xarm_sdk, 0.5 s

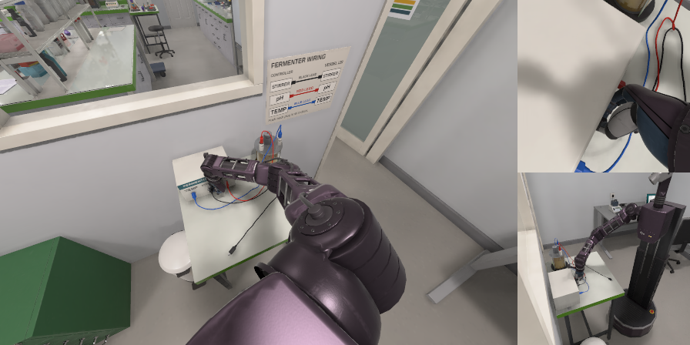R 549 -239 55, 46 47 -75, -37 -67 -64, 7, tips 12 30 104, 20 49 105, 7 50 105, -9 36 47, -18 35 43. Base. Head -48 51. Camera 100 -60 702, 43 -47 -77, -74 -67 0
arm.set_servo_cartesian([549.4, -238.7, 55.3, -139.5, -8.0, -35.6])
arm.set_gripper_position(78)
arm.move_thumb(11.6, 29.5, 104.0)
arm.move_index(19.9, 49.0, 105.5)
arm.move_middle(7.3, 50.2, 104.6)
arm.move_ring(-8.9, 35.7, 46.8)
arm.move_little(-18.3, 35.4, 42.5)
base.move(0.0, 0.0, 0.0)
head.move(-47.9, 50.6)

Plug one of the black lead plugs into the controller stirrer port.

arm.set_servo_cartesian([554.5, -240.5, 57.0, -139.1, -8.4, -35.6])
arm.set_gripper_position(0)
arm.move_thumb(20.5, 64.8, 82.9)
arm.move_index(15.9, 28.0, 94.7)
arm.move_middle(3.7, 32.7, 94.9)
arm.move_ring(-9.1, 35.8, 46.6)
arm.move_little(-17.8, 35.5, 42.4)
base.move(0.1, 0.0, 0.0)
head.move(-47.7, 50.6)
